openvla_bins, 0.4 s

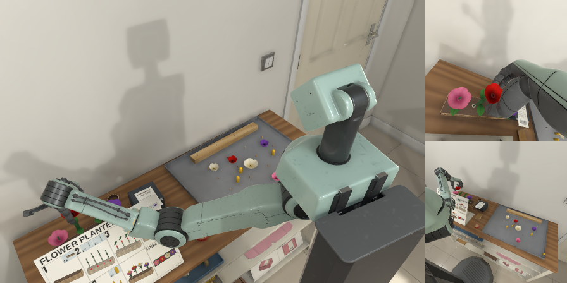R -495 244 1197, 1 74 67, -35 -63 69, 53, tips 20 18 149, 31 90 150, 8 91 150, -13 49 78. Base. Camera 1215, -1 -74 -67

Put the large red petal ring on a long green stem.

127 141 139 129 127 129 115 128 128 128 128 128 128 128 128 128 128 128 128 128 128 128
